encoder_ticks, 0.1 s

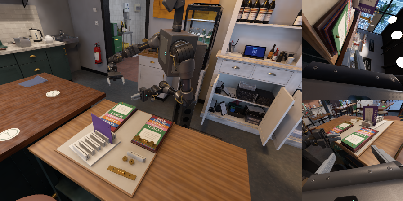R joints 59 35 -78 84 -44 36 -148, 506 -53 1004, -23 91 -35, 96 26 4, 110. L joints -20 -6 -56 107 72 9 -104, 378 113 955, 93 36 -12, 10 7 99, 13. Torso joints 860. Base. Camera 406 1100 1546, -15 -84 -52, -99 14 6
2724,2442,1159,3005,1546,2461,366,110,1825,1982,1414,3270,2871,2156,864,13,860,0,0,2048

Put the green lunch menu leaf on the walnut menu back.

2724,2440,1159,3003,1546,2461,365,110,1824,2047,1440,3401,2807,2018,775,13,860,0,0,2048
